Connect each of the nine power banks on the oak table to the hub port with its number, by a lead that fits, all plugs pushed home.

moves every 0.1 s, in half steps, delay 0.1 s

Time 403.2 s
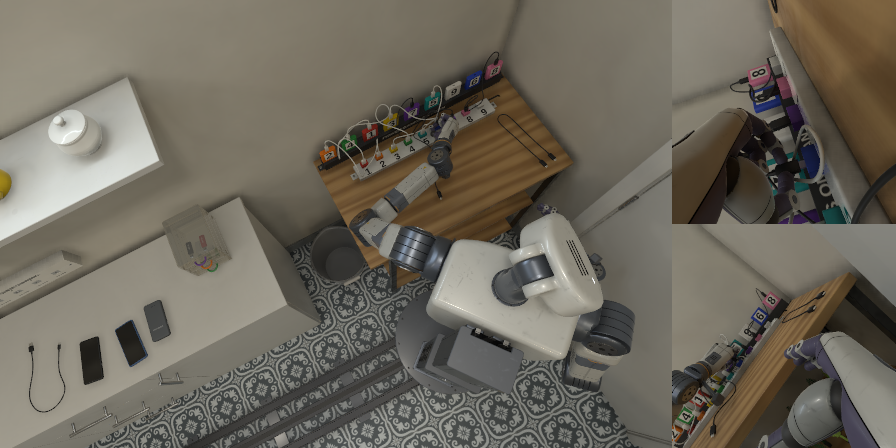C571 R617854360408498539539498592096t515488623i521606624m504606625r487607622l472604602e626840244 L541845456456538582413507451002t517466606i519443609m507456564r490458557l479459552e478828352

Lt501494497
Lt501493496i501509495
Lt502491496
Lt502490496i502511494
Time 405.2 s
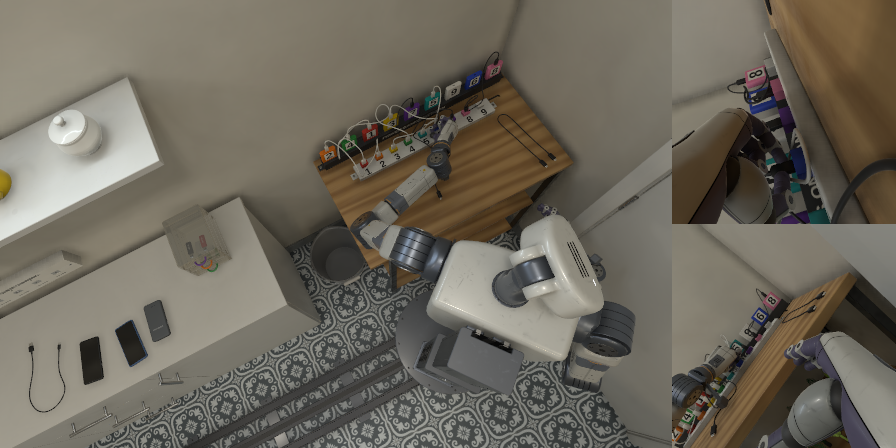C571 R617854360408498539539498592096t515488623i521606624m504606625r487607622l472604602e626840244 L540848456457537582413508451001t514464605i518443609m507455563r489457556l478458551e479830351

hold
L497514500i504518488
L498510501t505489494i503512491m500501503r500501501l500501501
L500504500t504499499i501502496m500502507r501502506l501501502
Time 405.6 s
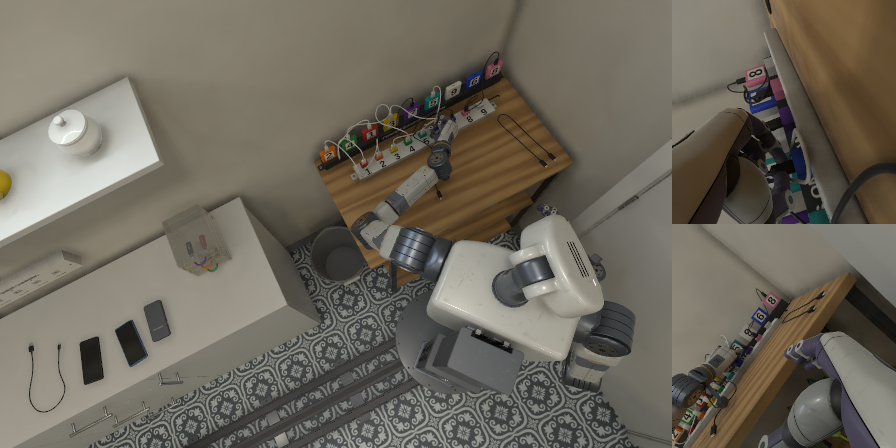C571 R617854360408498539539498592096t515488623i521606624m504606625r487607622l472604602e626840244 L540848456456537582414508450001t514464605i518443609m507455563r489457556l478458551e479830350

L500500500t503506503i499494499m500501507r500501506l501502507
Lt502507502i499493499m500501506r500501504
L502496499500500500500t501507502i499493500r500500502l500501505
L509484485491500495500t501504500i500497500m500500502r500500502l500501503
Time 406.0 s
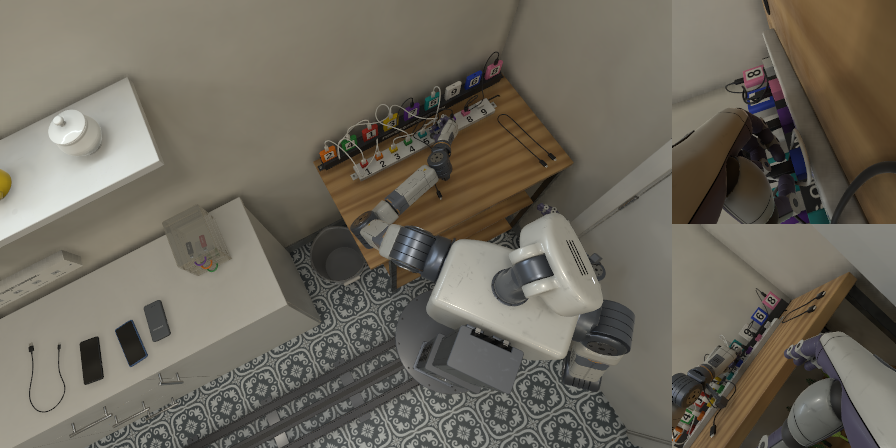C571 R617854360408498539539499592096t515488623i521606624m504606625r487607622l472604602e626840244 L540848456456538581414507450008t517470607i518437608m507457571r490459562l479460557e479830351

L517472468480500488500t501501500m500500503r500500502
L522464448468500480500t500499500i500501500r500500502
L521464431460498473500
L508470421453498471500r500501501
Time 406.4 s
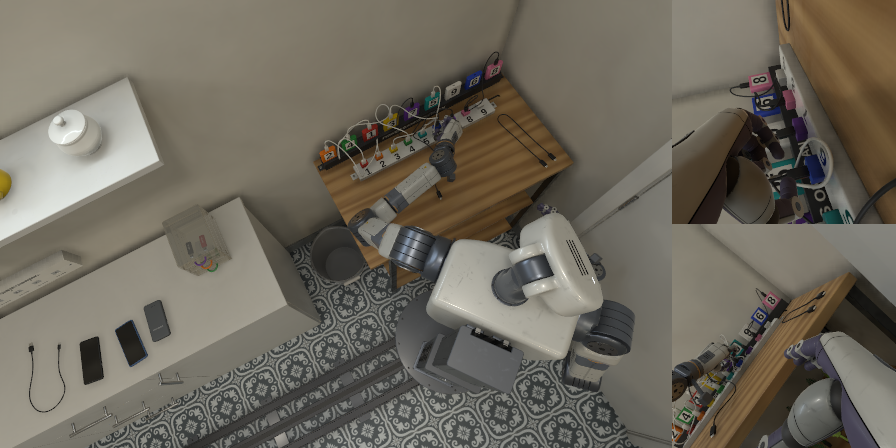C571 R617854360408498539539499592096t515488623i521606624m504606625r487607622l472604602e626840244 L544843449460554574414508449011t518471607i518435608m507457574r490459564l479461560e477828352

L493480413449498469500r500501501
L481490410448498468500
L475496407447498466500r500500501
L473498406444498466500
